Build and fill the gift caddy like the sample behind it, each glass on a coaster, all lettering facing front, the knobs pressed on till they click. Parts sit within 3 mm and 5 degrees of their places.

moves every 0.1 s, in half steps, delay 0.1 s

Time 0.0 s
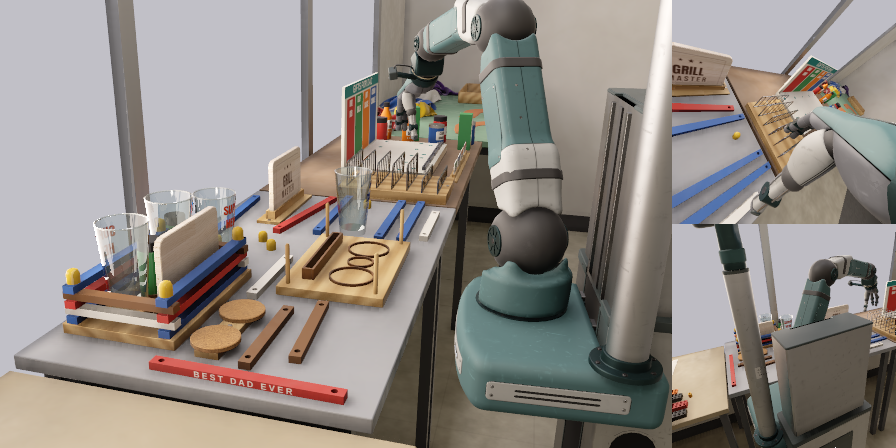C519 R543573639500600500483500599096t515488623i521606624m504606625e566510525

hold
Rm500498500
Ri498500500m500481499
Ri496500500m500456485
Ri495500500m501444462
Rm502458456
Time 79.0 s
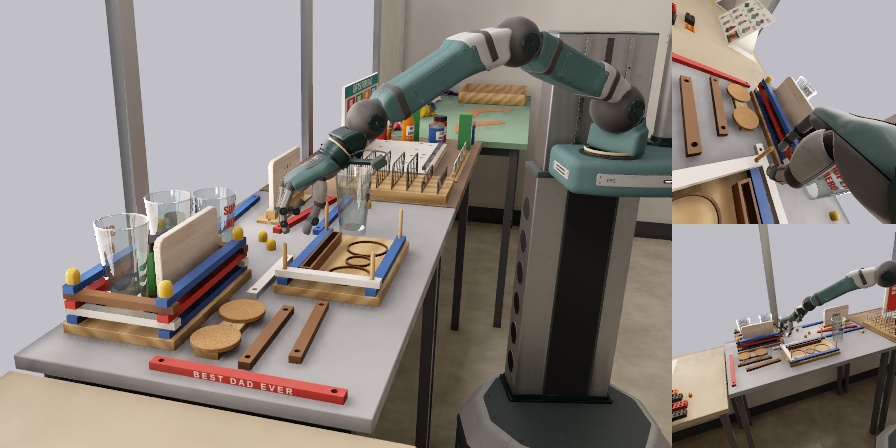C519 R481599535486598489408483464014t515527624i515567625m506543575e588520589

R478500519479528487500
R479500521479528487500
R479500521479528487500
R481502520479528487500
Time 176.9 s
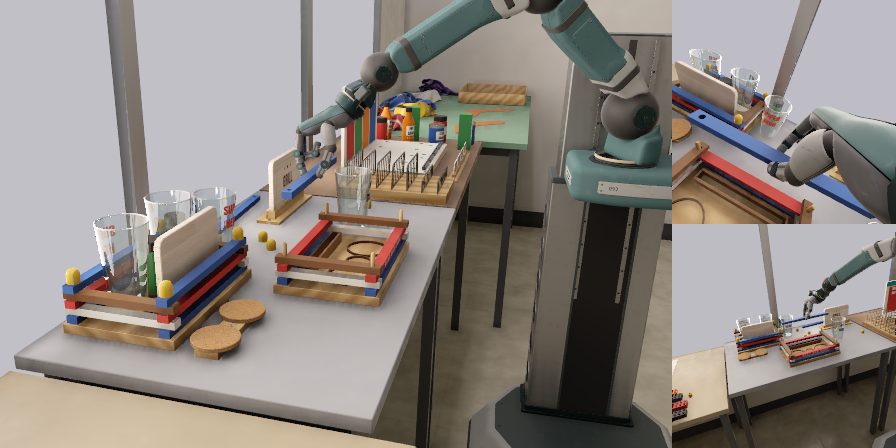C519 R487581564490594466404500529008t515530624i516561625m506544565e599494589

Rt501506499i501494499 B508500497
hold
Rm500500499
Ri501494498
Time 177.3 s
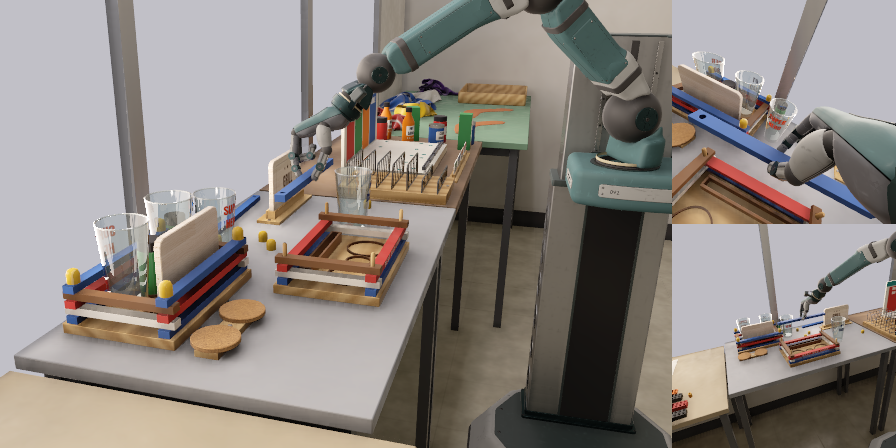C519 R486581564490593466404500530008t516530624i516561626m506544565e598494588

R499500498t500505499i501495498
Rt500504499m500500501
Ri500496499
Rt500505499i500495499
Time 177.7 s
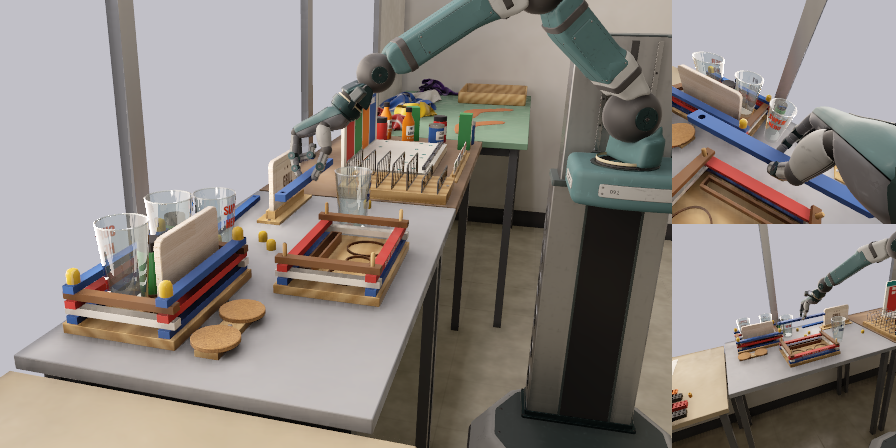C519 R486581564490593466404500530008t516529624i516561625m507544565e598494588

Rt500506499i500494499
hold
R500502500i501494498
R501518497t501504499i501495498
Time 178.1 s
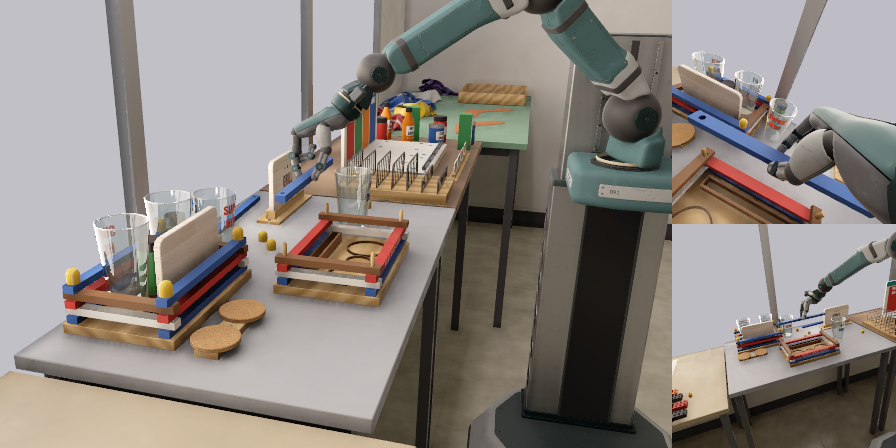C519 R486581564490593466404500530008t515530624i515561626m507544566e598494588

R501538497i501496499m500500501
R500556496m500500502
R502568495501498502500
R503564494t500504499
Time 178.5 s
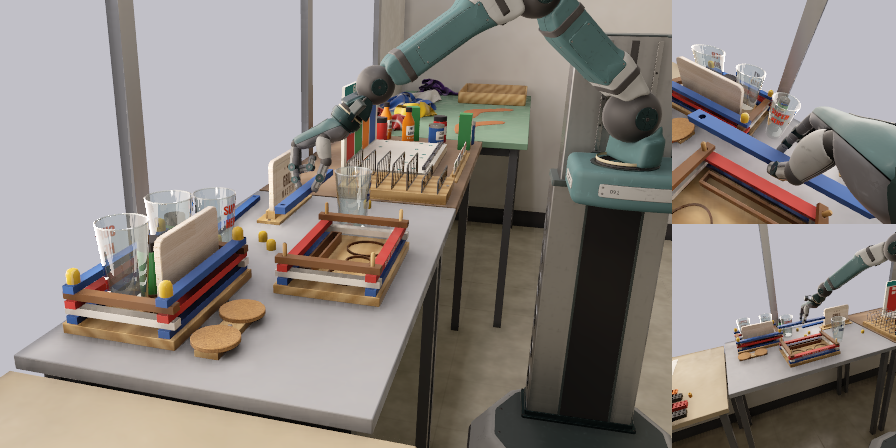C519 R486590563490593466404500529008t516530624i516561626m507544567e594498587

R502548495
R501526497
hold
hold
